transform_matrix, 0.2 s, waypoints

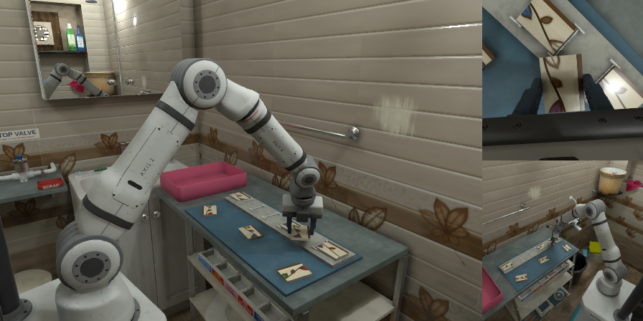R 630 -105 74, 26 19 -94, 60 -80 0, 55. Camera -126 -623 560, 67 69 -28, 71 -70 -1
matrix: 0.753 0.603 0.264 0.630 0.571 -0.798 0.195 -0.105 0.328 0.004 -0.945 0.074; gripper: 0.055

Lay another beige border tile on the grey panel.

matrix: 0.638 0.738 0.221 0.641 0.699 -0.675 0.236 -0.109 0.324 0.004 -0.946 0.074; gripper: 0.047
